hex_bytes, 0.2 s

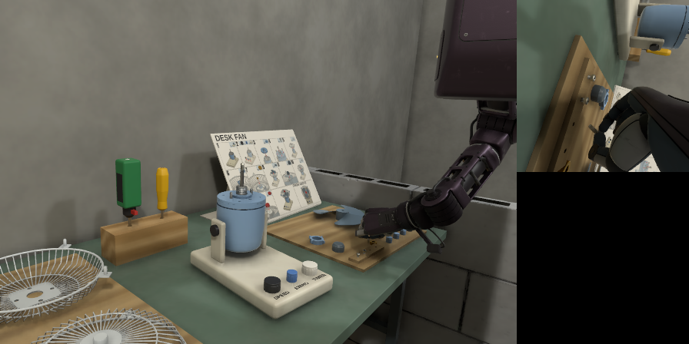R 285 317 828, -4 61 79, -100 0 -5, 0, tips 16 31 90, 15 46 92, 5 37 56, -8 35 50, -18 34 45. Base. Camera 363, 1 20 98, 100 -4 0

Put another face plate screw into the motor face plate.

8287E7838800800800FFF800800800800800800800800800800800800800800800800800800
